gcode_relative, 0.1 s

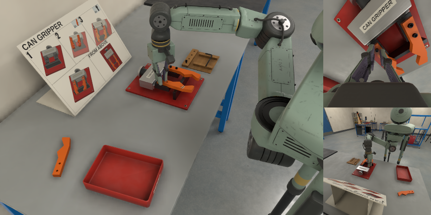R 679 -105 82, 0 0 -100, -44 -90 0, 14. Base. Camera 185 507 712, 44 -55 -71, -79 -62 -2

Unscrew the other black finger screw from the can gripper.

G91 G1 X1.4 Y0.5 Z0.0 A0.0 B0.0 C-12.8 S14.0
